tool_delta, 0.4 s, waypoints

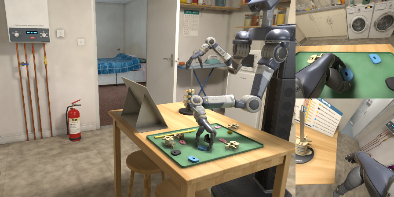R 380 237 1938, 0 100 0, -100 0 -5, 96, tips 15 -12 123, 21 106 124, 4 106 125, -13 107 122, -28 104 102. L 278 516 1095, -30 88 -37, -78 0 63, 28, tips 15 -16 124, 15 -74 125, 6 -44 70, -10 -40 62, -21 -39 57. Base. Camera 1275, 0 25 97, 100 -1 0

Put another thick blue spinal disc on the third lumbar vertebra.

R500500500500500500500 L513509456497500506485t501488499i501512498m500500496r500500496l500500497
